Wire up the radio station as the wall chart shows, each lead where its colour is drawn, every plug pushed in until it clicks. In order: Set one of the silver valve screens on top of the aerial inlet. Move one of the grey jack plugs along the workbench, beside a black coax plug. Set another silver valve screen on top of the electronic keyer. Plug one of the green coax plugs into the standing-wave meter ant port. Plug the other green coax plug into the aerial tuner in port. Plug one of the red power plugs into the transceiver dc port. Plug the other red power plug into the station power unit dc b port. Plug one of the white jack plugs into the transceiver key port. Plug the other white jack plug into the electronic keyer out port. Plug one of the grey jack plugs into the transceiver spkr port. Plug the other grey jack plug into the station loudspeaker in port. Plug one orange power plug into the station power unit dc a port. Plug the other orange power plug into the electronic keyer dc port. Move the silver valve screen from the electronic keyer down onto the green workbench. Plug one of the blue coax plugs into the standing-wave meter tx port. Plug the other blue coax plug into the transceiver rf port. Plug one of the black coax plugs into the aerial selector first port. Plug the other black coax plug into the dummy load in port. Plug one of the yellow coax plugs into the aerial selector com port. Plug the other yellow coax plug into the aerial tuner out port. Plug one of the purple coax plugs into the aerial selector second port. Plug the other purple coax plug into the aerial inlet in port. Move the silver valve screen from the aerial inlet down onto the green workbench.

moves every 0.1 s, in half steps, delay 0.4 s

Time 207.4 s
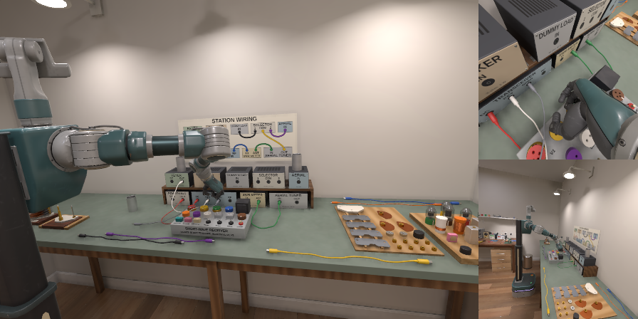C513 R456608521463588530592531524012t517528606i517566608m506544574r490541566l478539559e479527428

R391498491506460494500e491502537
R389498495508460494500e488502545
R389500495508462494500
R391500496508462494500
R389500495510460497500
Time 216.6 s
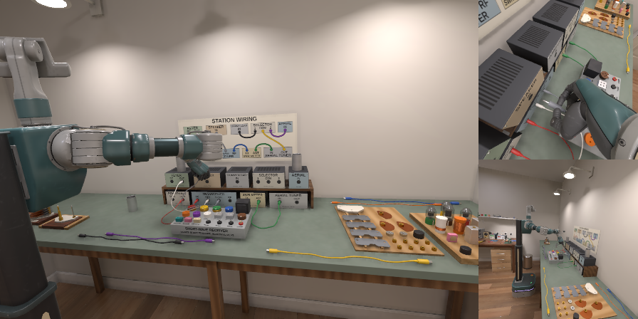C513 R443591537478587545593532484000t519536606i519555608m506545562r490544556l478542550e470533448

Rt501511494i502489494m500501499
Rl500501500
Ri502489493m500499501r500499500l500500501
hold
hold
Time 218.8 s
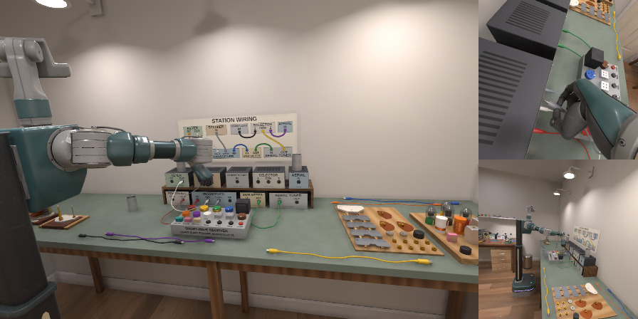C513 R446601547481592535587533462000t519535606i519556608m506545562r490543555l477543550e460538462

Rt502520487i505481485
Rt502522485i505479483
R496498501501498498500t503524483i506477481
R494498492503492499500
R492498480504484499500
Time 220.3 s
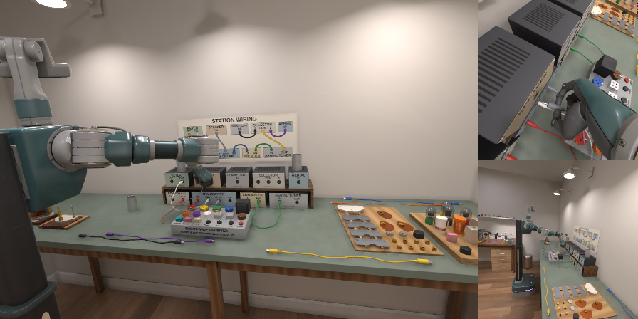C513 R444602543472589536593534488001t518535606i523555608m506546561r490544554l477543549e467537454

hold
R497498497
Rt503512493i498489493r500499500l500499500
hold
hold
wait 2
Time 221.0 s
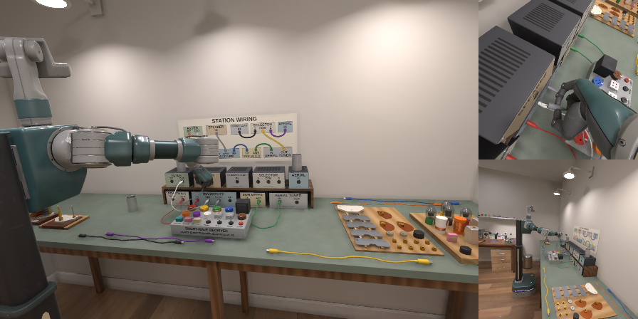C513 R444602543472589536593534488000t517535606i523555608m506545562r490544556l478542550e467537453

hold
hold
hold
hold
hold
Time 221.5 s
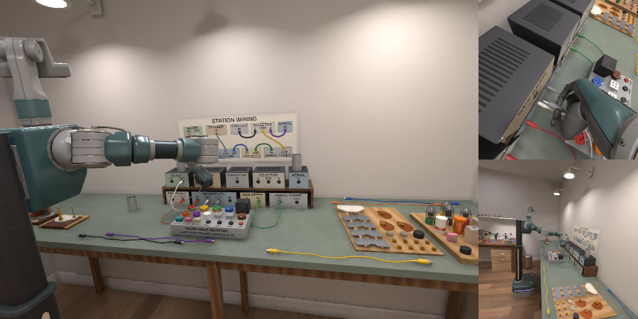C513 R444602543472589536593534488000t519535606i520555608m506545562r490543556l478542550e467537453

Rt502510495i501492495
Rt502508496i500493496
Rt502507497i500494497
Rt501506497i499495497
Rt500505498
Ri500496498
Rt500504498
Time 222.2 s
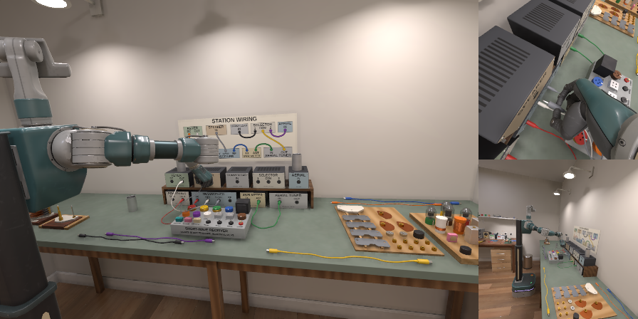C513 R444602543472589536593534488000t519535606i519556608m506545562r490543556l478542550e467537453

hold
Rt500505498i501495497m500500501l501500501
Rt501509496i502491495m500500502r500500501
Rt501512494i502489493m500500501
hold
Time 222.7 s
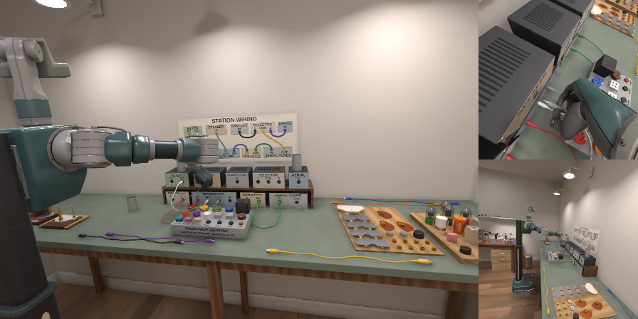C513 R444601543472589536593534488001t519535606i518556608m506545562r490543556l478542550e467537453

Rt501513494i502488493r500500499
hold
Rm500500499
hold
hold
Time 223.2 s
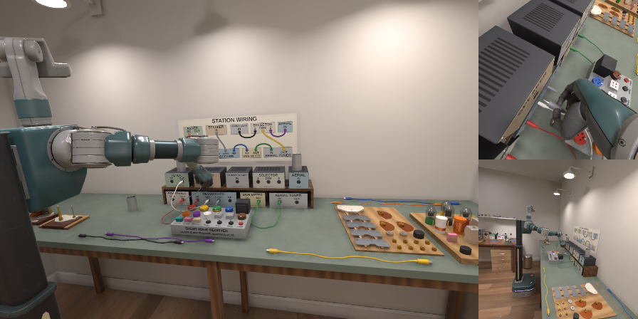C513 R444602543472589536593534488000t519535606i519556608m506545563r490543557l478542551e467537453

R498502506496506501500
R498504512491512501500
R498504516491514501500
R499502515496510501500
R500500511497506501500i502487492
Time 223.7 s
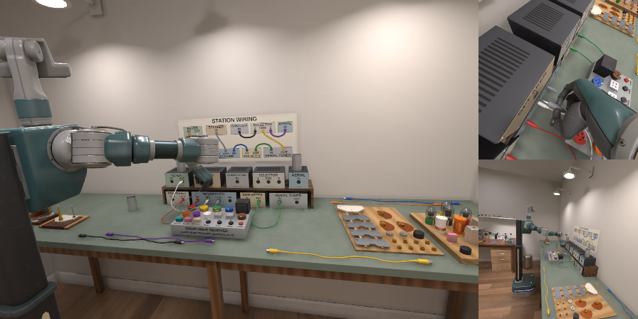C513 R444602543472589536593534487000t519536606i520556609m506545562r490543556l478542551e467537453

R502498507
R500498506
R498498506
R496496505
R498494506t501514492i503486491
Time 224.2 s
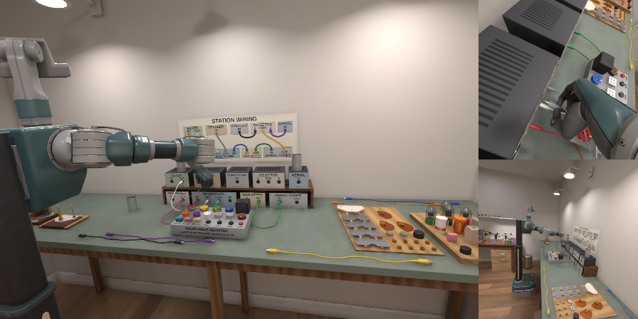C513 R445603547474591533591534477000t519536606i518556608m506545562r490543556l478542551e463537459

R498494506t502516490i504484489
Rt502519488i504482487
Rt503521486i505480485
Rt503523484i505478482
Rt503525482i506476480
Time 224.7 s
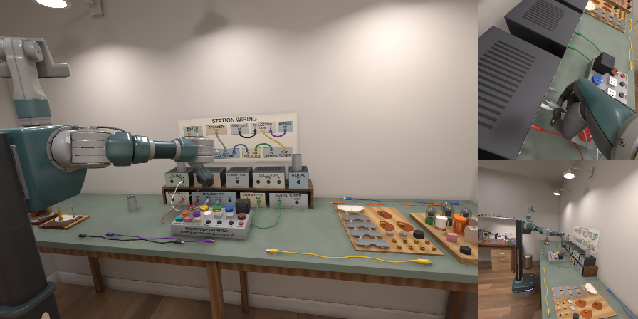C513 R445603547474591533591534477000t519536606i519556608m506545562r490543556l478542551e462537460

hold
R499494504
hold
hold
R496498499
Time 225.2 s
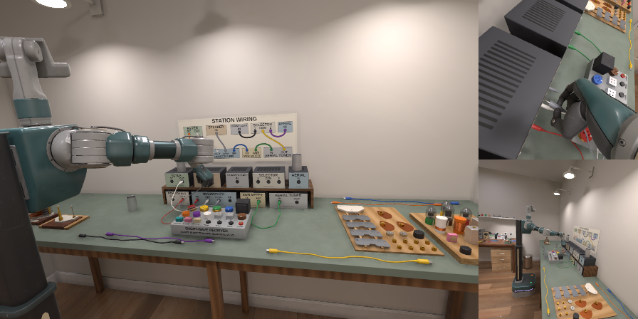C513 R445603548474591533591534477000t518536606i519556608m506545562r490543556l478542551e461537460

R496498492
R496498492
R496496494t502521486i505478484l500501499
R496494501t502517489i504482487m500501498r500501498l500501498
R497494503t501513493i503485491
R498496506t501511494i503487492m500501499
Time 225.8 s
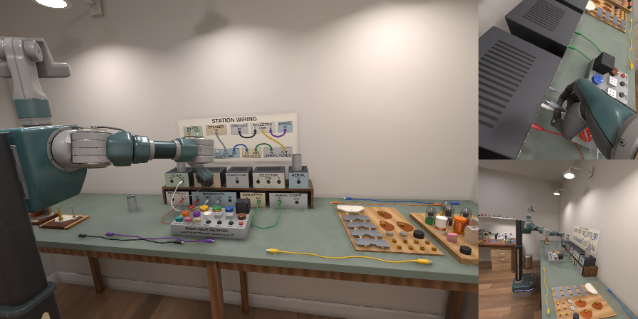C513 R445603547474591533591534477000t519537606i519556608m506545562r490543556l478542551e462537460

R498496506m500500501r499500500l500500501
hold
hold
Rt501515492i503485490r500500501
Rt501514493i503486491
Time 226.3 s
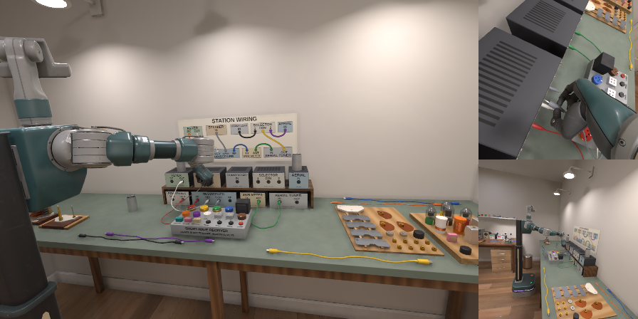C513 R445602548474591533591534477000t519536606i518556608m506546561r490544554l478542549e462537460

Rt502516491i504484489
Rt502518488i504481486
Rt503521486i505479484m500499501
Rt502518489i504482487
Rt502520487i505480485
